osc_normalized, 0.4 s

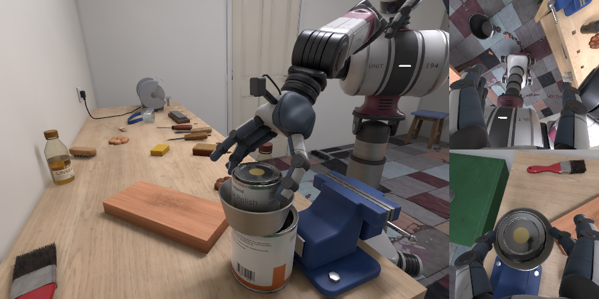R 774 -440 202, 47 -39 -79, -64 -77 0, 91, tips 0 -58 145, 23 86 141, 0 51 147, -23 86 141. L 383 -69 439, 0 0 -100, 0 -100 0, 126, tips 0 76 145, 23 -74 147, 0 -74 147, -23 -74 147. Camera 1117 -415 381, -91 -20 -36, -21 98 -1

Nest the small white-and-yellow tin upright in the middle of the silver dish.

[-0.028, 0.025, 0.204, 0.000, 0.000, 0.000, -0.44, 0.000, 0.030, 0.001, 0.000, 0.046, -0.030, 0.000, 0.000, 0.000, 0.000, 0.046, -0.030, 0.000, 0.000, 0.000, 0.000, 0.000, 0.000, -1.00, 0.000, 0.000, 0.000, 0.000, 0.000, 0.000, 0.000, 0.000, 0.000, 0.000, 0.000, 0.000]
